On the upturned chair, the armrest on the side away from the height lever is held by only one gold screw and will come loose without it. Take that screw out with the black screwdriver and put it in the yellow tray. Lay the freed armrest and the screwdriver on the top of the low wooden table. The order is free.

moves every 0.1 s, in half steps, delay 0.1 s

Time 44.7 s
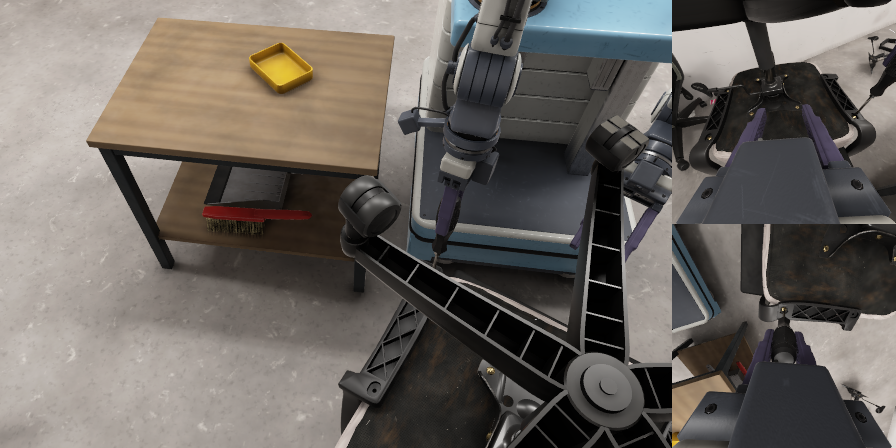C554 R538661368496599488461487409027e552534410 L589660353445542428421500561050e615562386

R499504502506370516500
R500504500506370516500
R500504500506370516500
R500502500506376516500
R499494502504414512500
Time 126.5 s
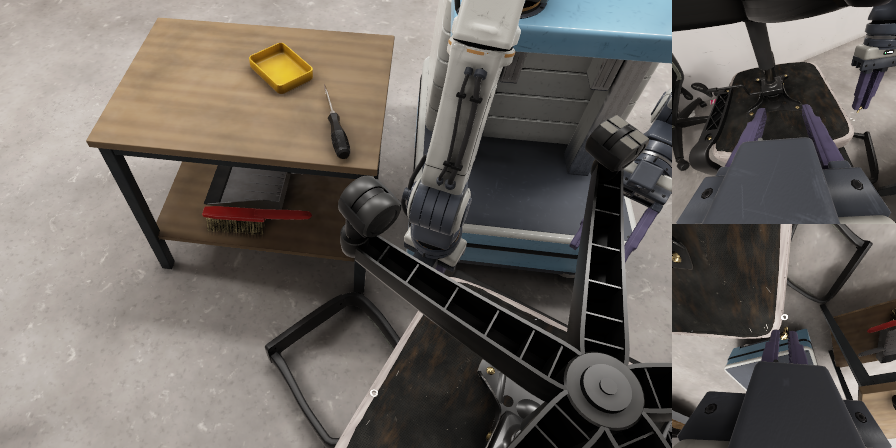C554 R536691364512598517416500555012e542565388 L589660353445542428421500561050e615562386

hold
hold
hold
R488492518503504499500
R474484540505510496500
R456472570508516496500
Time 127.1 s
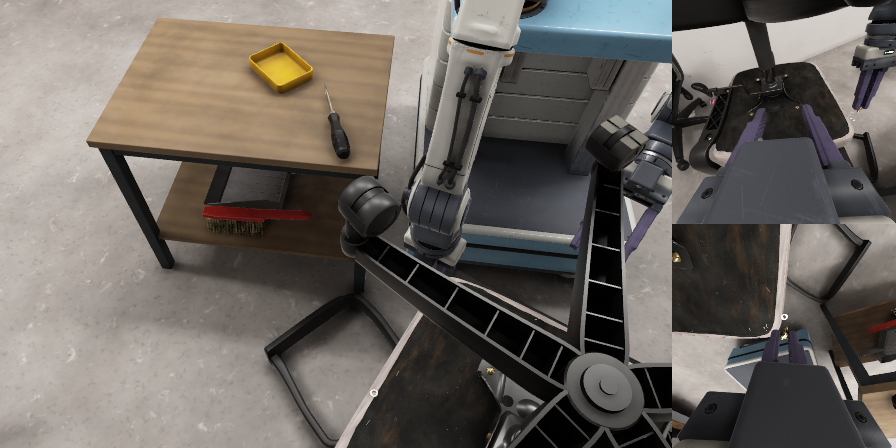C554 R536691364512598518417500555012e541565388 L589660353445542428421500561050e615562386

R443464590511522495500
R436460601511526495500
R432458606511530495500
R432458606509532494500
R432458606506534494500
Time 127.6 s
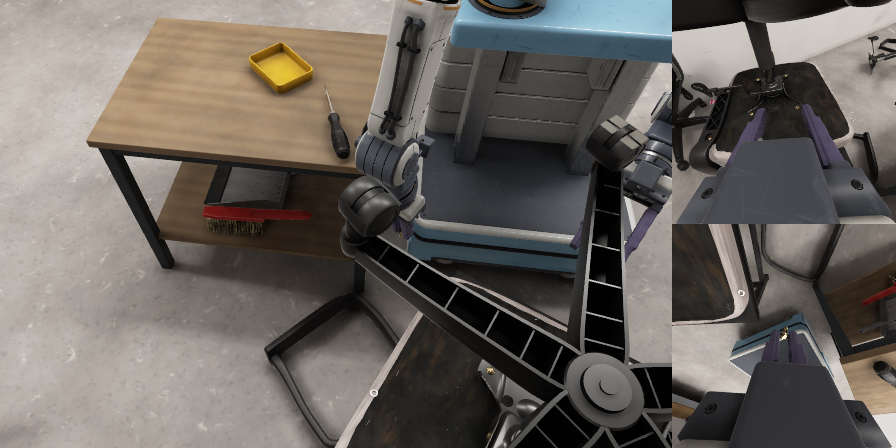C554 R523683384519596521428500569012e529557399 L589660353445541428421500561050e615562386

R433460605505536496500
R435462606505536496500
R435466606504538498500
R436470608501538498500
R437474610501540498500
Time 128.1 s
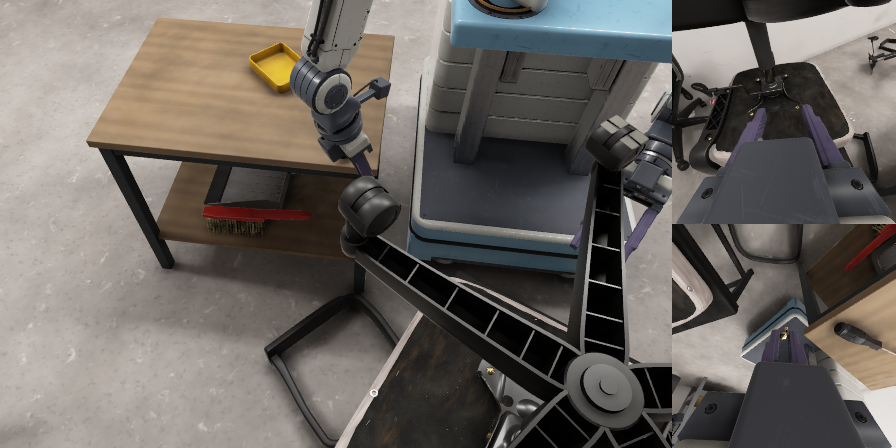C554 R508674407528594517450499586012e516549417 L589660353445541428421500561050e615562386

R436476611500540500500
R438482612500540500500
R439486613499540502500
R441490615501538503500
R443494616501538503500
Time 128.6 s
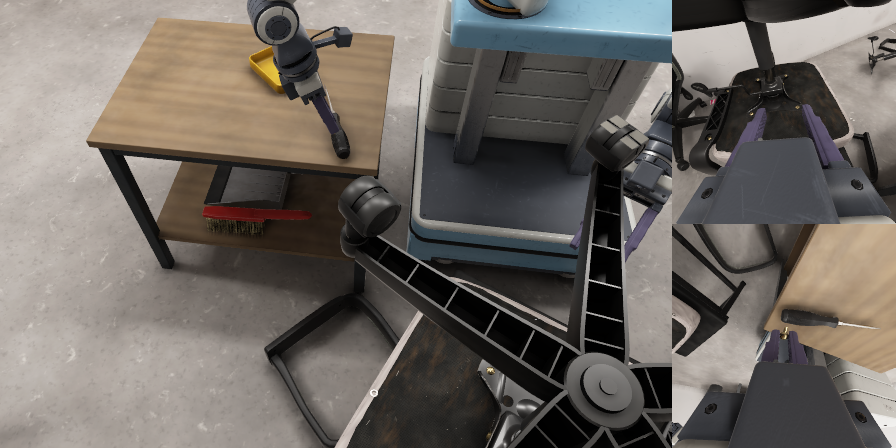C554 R494669433533594507479500598012e508546439 L589660353445542428421500561050e615562386

R445500619501536503500
R447504621499534504500
R449508620501532506500
R449510620501532506500
R449514620503530507500
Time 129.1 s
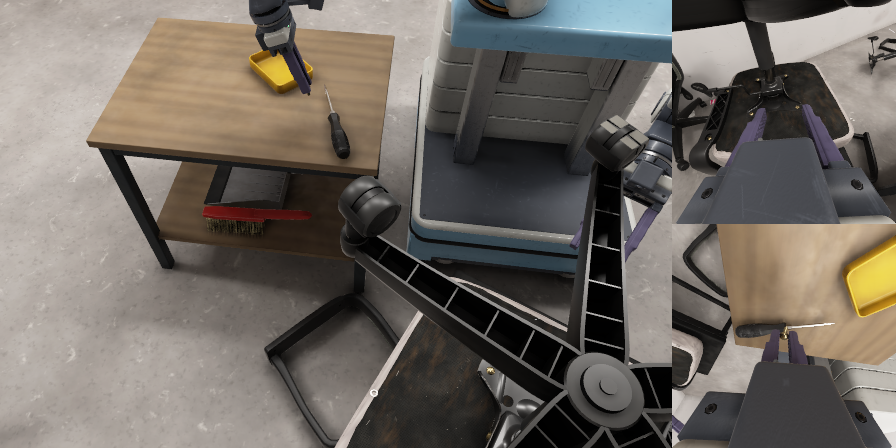C554 R481669459531595497507501600012e503548460 L589660353445542428421500561050e615562386

R448514622502528508500
R450514623503526509500
R451514621504524512500
R459510602505518511500
R468508577503514509500
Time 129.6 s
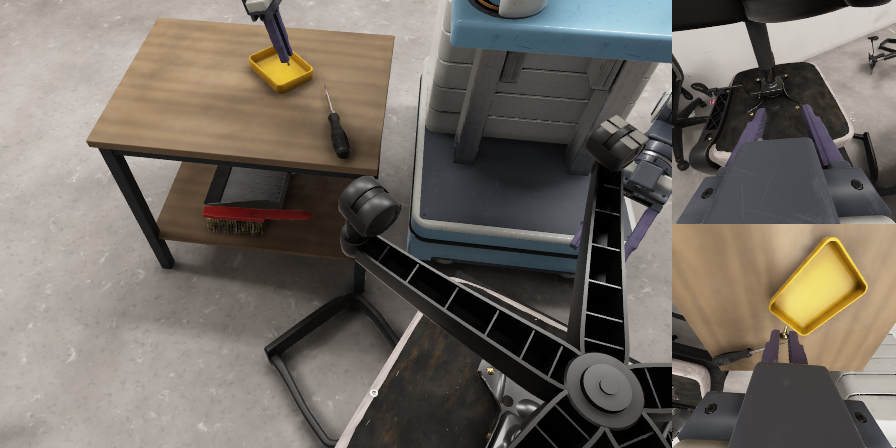C554 R470672487524597492529501596012e501555478 L589660353445542428421500561050e615562386

R481504543
R492502519
hold
hold
R500500500
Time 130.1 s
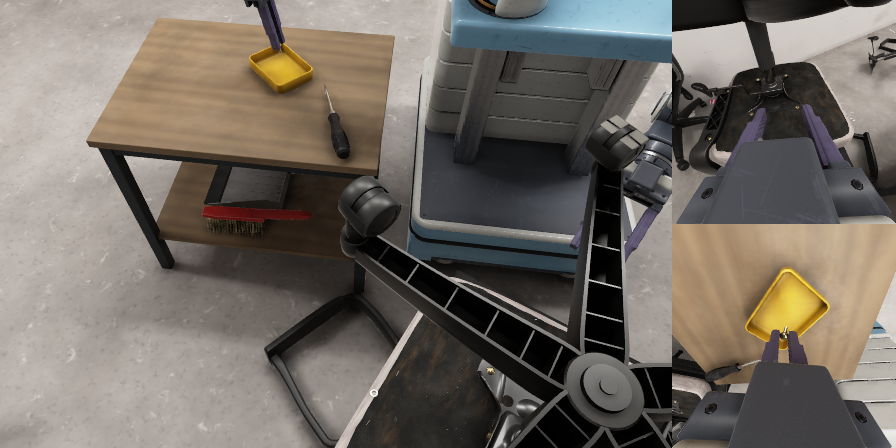C554 R466673497519598492535501594012e501558484 L589660353445542428421500561050e615562386

R498502499
R498512499
R499526497
R499544497
R499554497
R498554499
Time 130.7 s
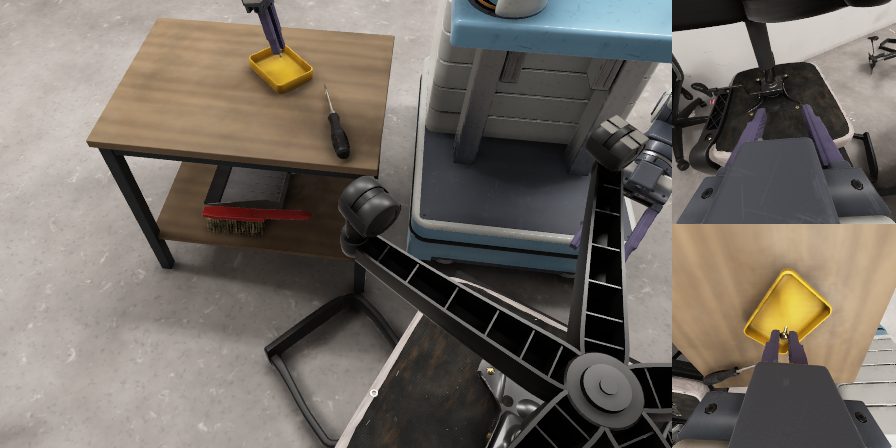C554 R465677497520598492535501594012e499561484 L589660353445542428421500561050e615562386

R500542500500500500518
R500524500
hold
R500502500
hold
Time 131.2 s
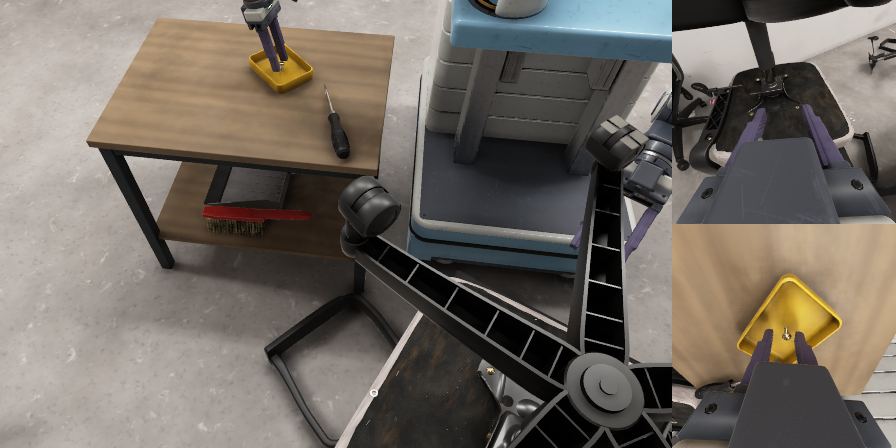C554 R465686496520598492535501594030e497567485 L589660353445542428421500561050e615562386

hold
hold
hold
hold
hold
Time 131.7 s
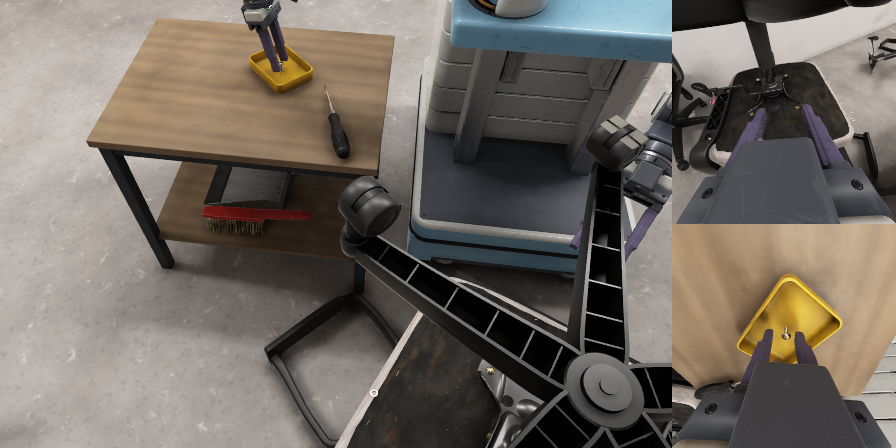C554 R465686496520598492535501594030e497567485 L589660353445542428421500561050e615562386

hold
hold
R500498500
R500484500
R500464500
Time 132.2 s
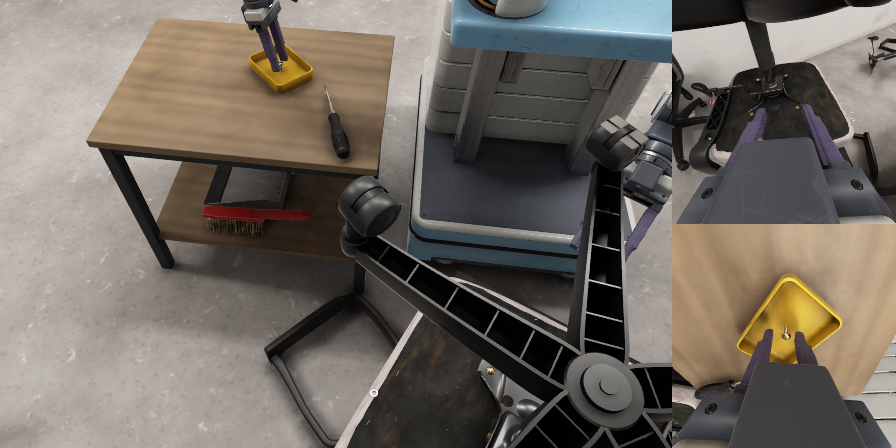C554 R465686496520598492535501594030e497567485 L589660353445542428421500561050e615562386

R500436500
R502418497500498500500
R508416488500492500500
R514430476499484502500
R525456459499474502500
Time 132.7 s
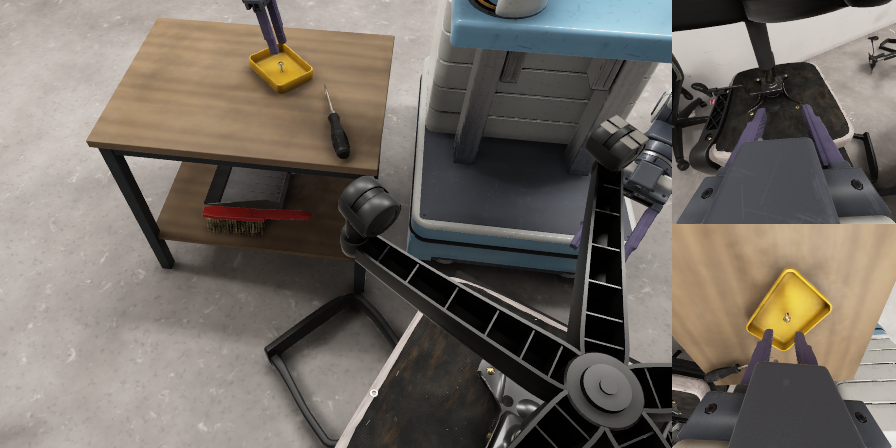C554 R466672496519598492533501594030e501557483 L589660353445541428421500561050e615562386

R534476445496464502500
R540492435496458502500
R542498432496456502500
R544502430496456502500
R542504429495454504500
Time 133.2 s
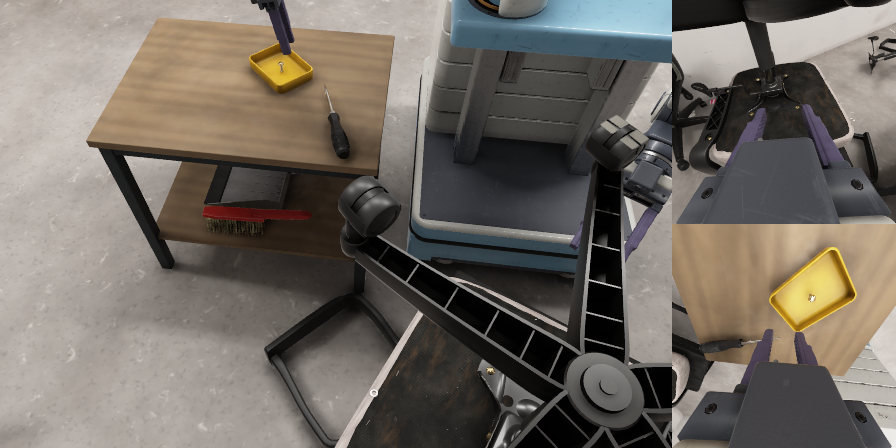C554 R473666484519598496507503600030e506547475 L589660353445542428421500561050e615562386

R542504429495454504500
R542502429495454504514
R544502430496454502500
R544502430496454502500
R545504429496454502500
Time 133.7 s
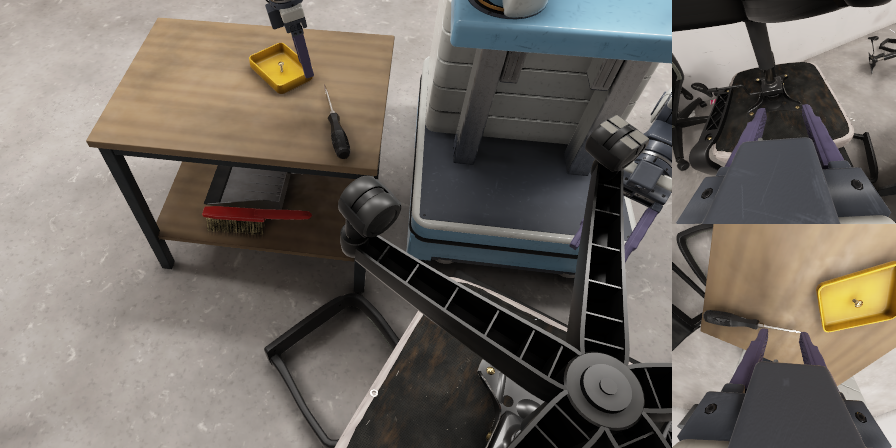C554 R483667468517599499471506596044e509541465 L589660353445542428421500561050e615562386

R542504429495456504500
R542504429495456504500
R542502429495456504500
R543502428496454502500
R543502428496454502500
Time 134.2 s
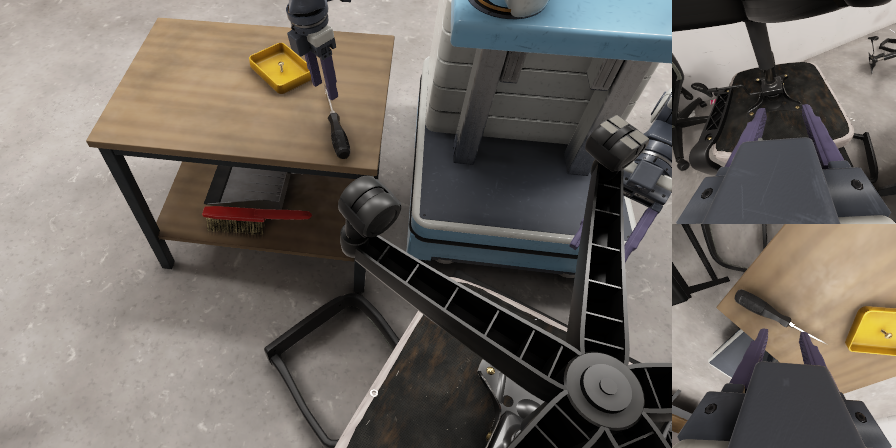C554 R492668452514599502440507579044e512538453 L589660353445542428421500561050e615562386

R542504429496454502500
R542502429495454504500
R542504429495456504500
R545502429495456504500
R542504429496456502500
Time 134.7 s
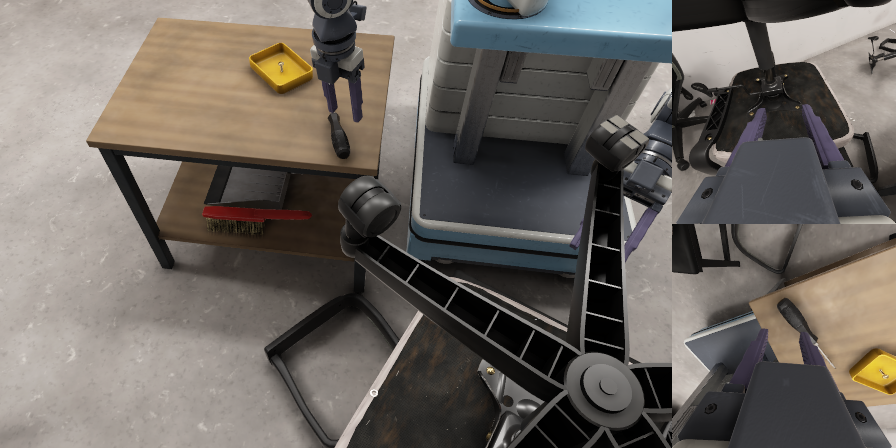C554 R502669436510599504415507553044e517536441 L589660353445542428421500561050e615562386

R542502429496454502500
R542504429496454502500
R543504428493454503500
R541504427493454503500
R543502428495454504500
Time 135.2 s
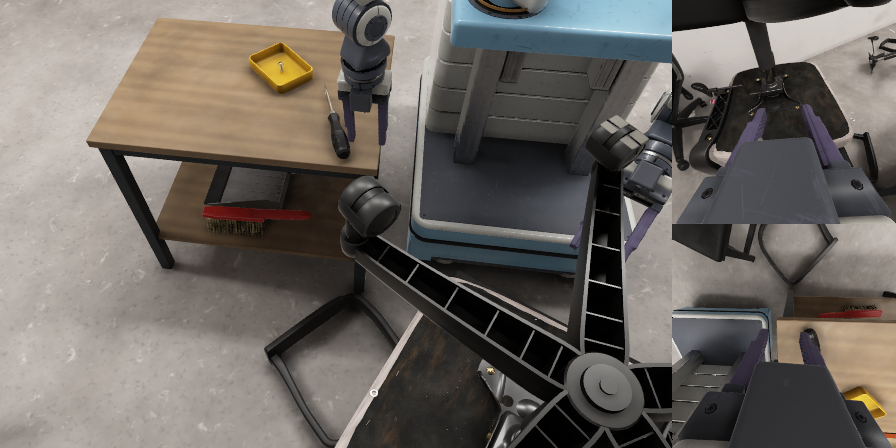C554 R511670420506600504402506519044e524535428 L589660353445542428421500561050e615562386

R543502428496456502500
R543502428496456502500
R540504428496456502500
R541508431495456504500
R537518436496460502500
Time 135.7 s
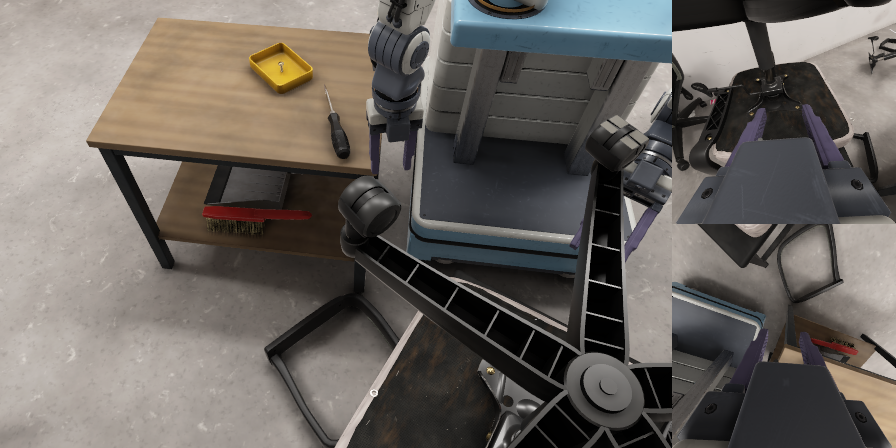C554 R521670403503600503401503484044e533536417 L589660353445542428421500561050e615562386

R533532443496464502500
R525554454496472502500
R519574467497478501500
R513594480
R507612490500494500500
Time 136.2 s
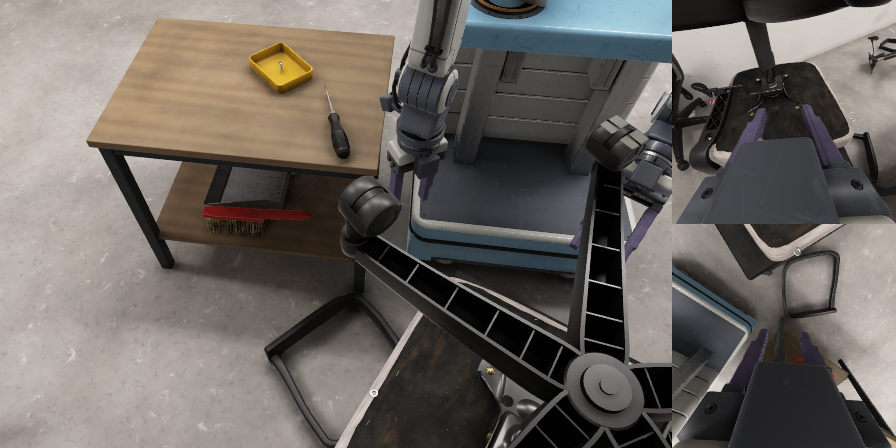C554 R528679391500600501409501459044e536544405 L589660353445542428421500561050e615562386

R502624497
R501630498
R500630500497500501500
R502630501
R500630500
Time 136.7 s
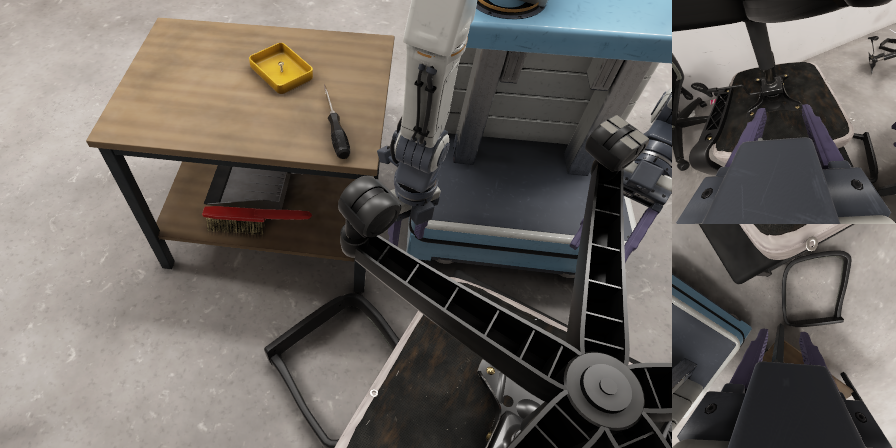C554 R529707390500600501410501456044e530570391 L589660353445542428421500561050e615562386

R500630500
R500630500
R500632500
R500632500
R502630501
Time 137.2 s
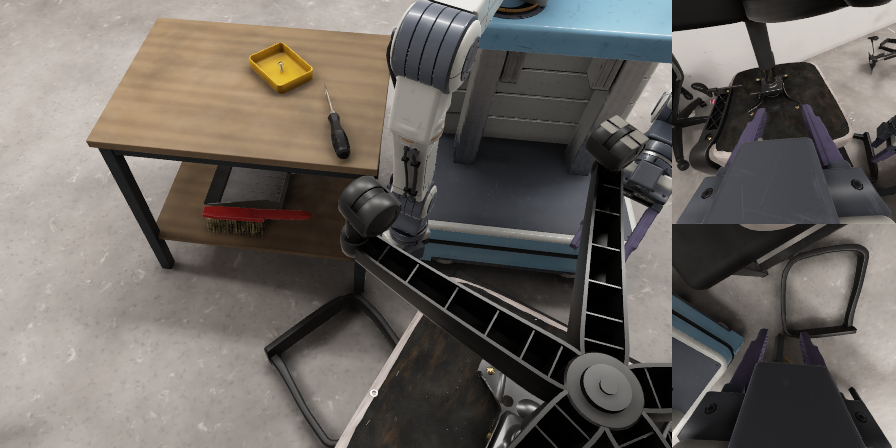C554 R529737390501600500410501456044e527600387 L589660353445542428421500561050e615562386

R502626501
R500618500
R499594502
R500564500
R500532500
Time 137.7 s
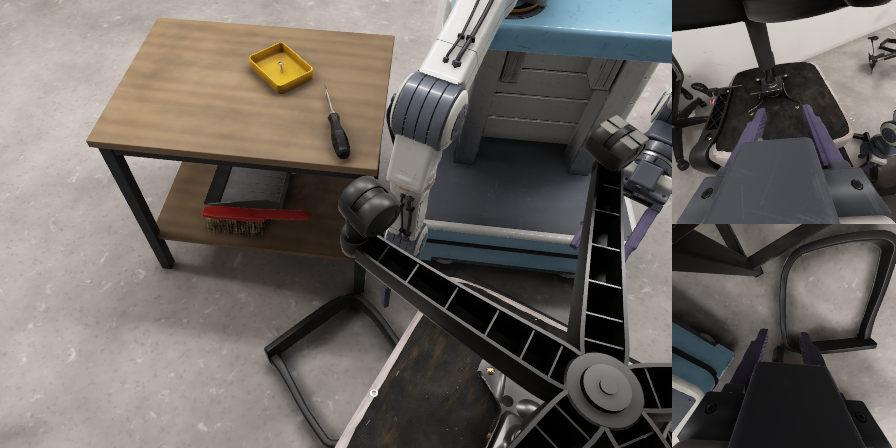C554 R529764390501600500410501456044e529627392 L589660353445542428421500561050e615562386

hold
R500502500
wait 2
R500504500 L500502500
R500514500e500514500 L500512500e500512500
R500528500e501528498 L500528500e502528501
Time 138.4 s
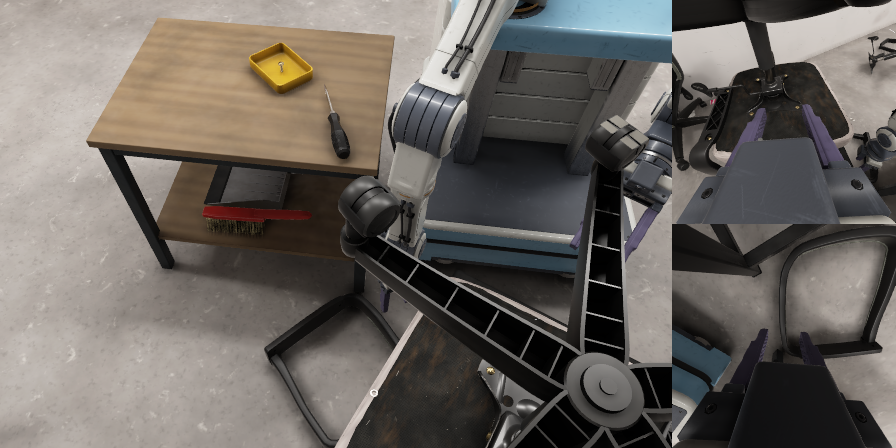C554 R529769390500600500410500456044e530632393 L589660353445542428421500561050e615562386

R500544500e501544498 L500546500e500544500
R500556500e502556501 L500558500e497558498
R500562500e502562504 L500562500e496562495
R500558500e503558502 L500558500e498558496
R500550500e502552501 L500550500e500552500
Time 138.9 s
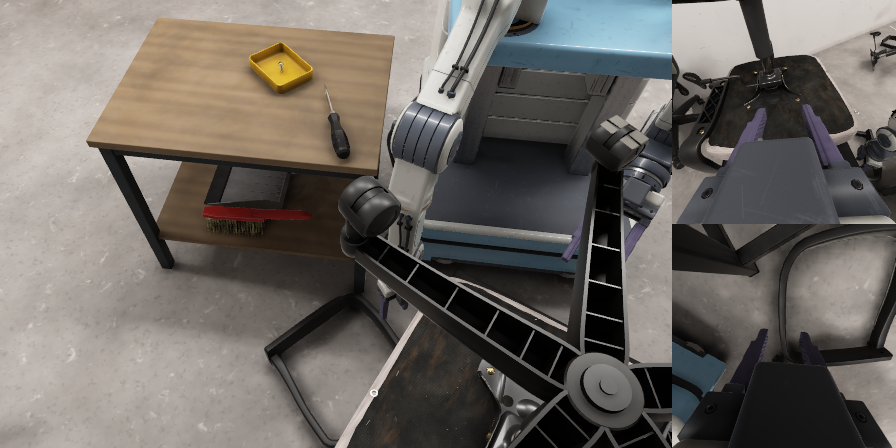C554 R529779390500600500410500456044e531642394 L589671353445542428421500561050e614572386

R500546500e500548500 L500546500e500546500
R500546500e500546500 L500546500e500546500
R500546500e500546500 L500546500e502544501
R500548500e500548500 L500548500e500548500
R500548500e500548500 L500546500e500546500
